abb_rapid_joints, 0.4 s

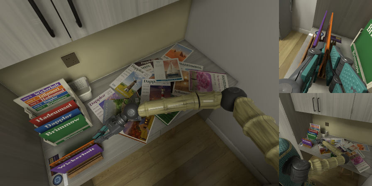R joints 61 30 96 98 115 30 -57, 678 196 140, -5 92 -38, 100 5 0, 14. Torso joints 723. Base. Camera 340 66 909, 52 -20 -83, -46 -89 -7
MoveAbsJ [60.9,29.6,96.2,98.2,115.0,29.8,-57.2], vmax, fine, tool0;
g_MoveTo 14.0;
Set_torso [722.7];
Set_base [0.0,0.0,0.0];

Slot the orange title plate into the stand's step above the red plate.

MoveAbsJ [60.8,26.8,95.1,96.3,113.7,28.4,-56.3], vmax, fine, tool0;
